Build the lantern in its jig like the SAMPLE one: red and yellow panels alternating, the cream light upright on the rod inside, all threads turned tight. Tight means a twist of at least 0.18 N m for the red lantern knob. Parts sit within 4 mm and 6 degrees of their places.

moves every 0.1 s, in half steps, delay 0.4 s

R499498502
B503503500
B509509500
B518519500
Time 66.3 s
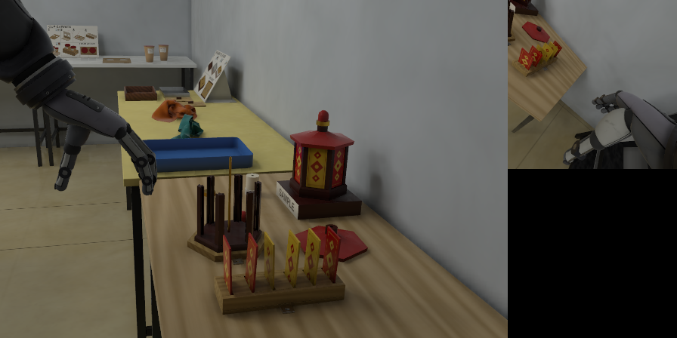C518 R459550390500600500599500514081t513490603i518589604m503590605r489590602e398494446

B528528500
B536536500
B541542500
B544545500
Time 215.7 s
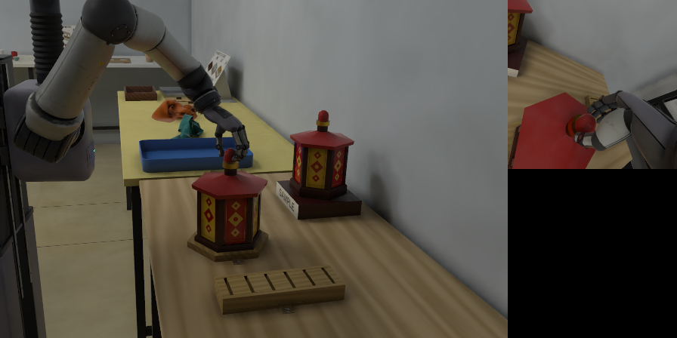C518 R490582530503600504592499460038t512514605i518565606m503565605r490563602e437507475

R501498503497364497500e528604432
R502498501499366497500
R502498501501362498500
R500498500501358498500
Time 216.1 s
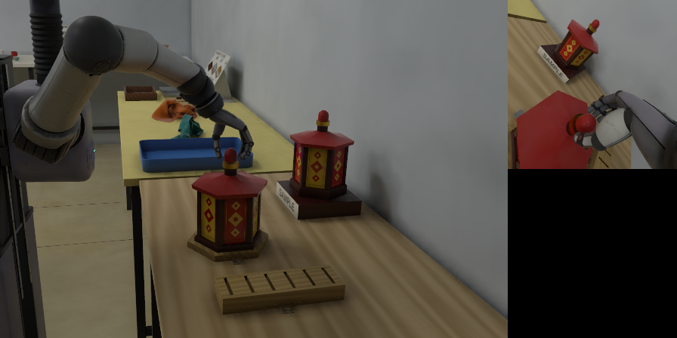C518 R489582531499600501593501537039t512513605i518565606m503565605r490565602e437518455

R499498502503352499500
R497498503504350500500e572548553
R496498505504348501500
R497498503504346501500
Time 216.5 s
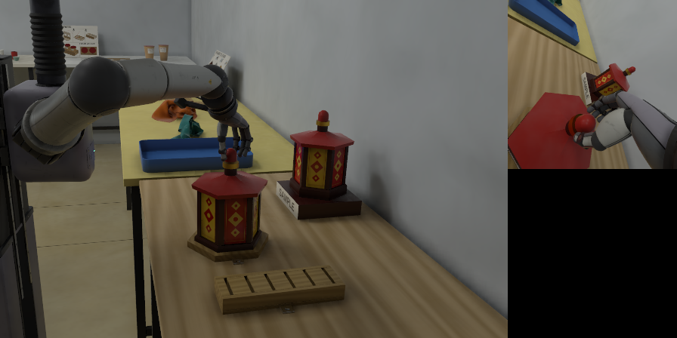C518 R489582531499600498545502589039t512513605i518565606m503565605r490565602e442533447

R497498503502346501500
R497498503502364501500t500506500i500495500m500495500r500495500
R497498503502404501500
R497498503500446500500t500506500i500494500m500495500r500495500e520508542
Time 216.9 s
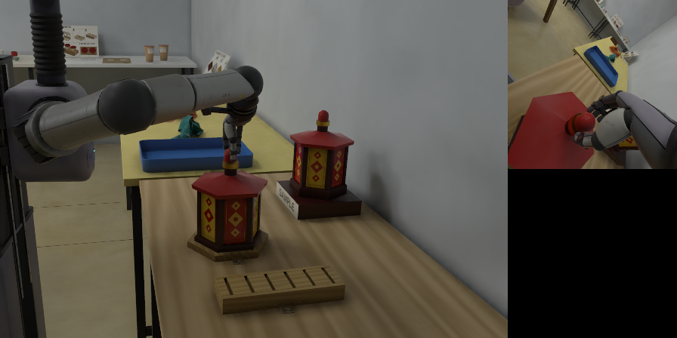C518 R489582530500600498469502595039t512513605i518565606m503565605r490565602e452541453

R497500501500476500500t500505500i500494500m500495500r500495500
Rt500505500i500494500m500495500r500495500
Rt500500499i500494500m500495500r500495500
Rt500499500i500499500m500495500r500495500
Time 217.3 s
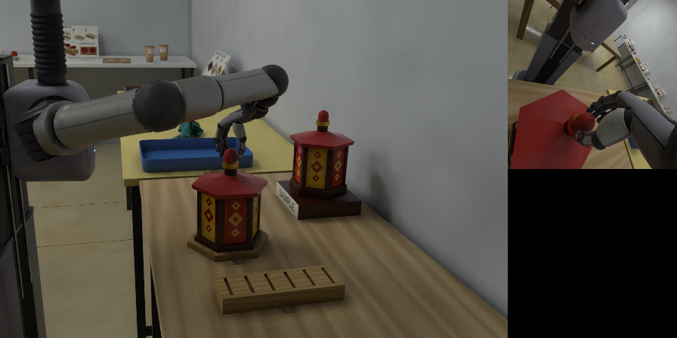C518 R489582531501600500416501555034t512516605i518562606m503563605r490563602e461543468

Rm500495500r500495500
Ri500500499m500495500r500495500
Rt501506499i500494499m500499499r500495500
R500498500498504499500t501511497i500491498m500499498
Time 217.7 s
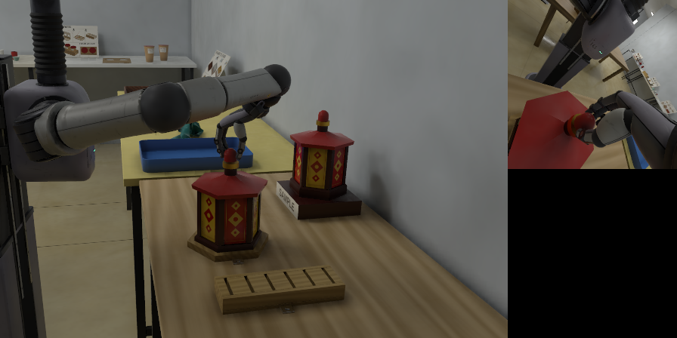C518 R489582531500600501409500540025t512520605i518557606m503556605r490557602e462544470

R500500500498536499500t501512497m500498498
R499500502500580500500i499492498
R499500502500620500500
R499498502501642498500t502511498i499491498m500496499e437490397
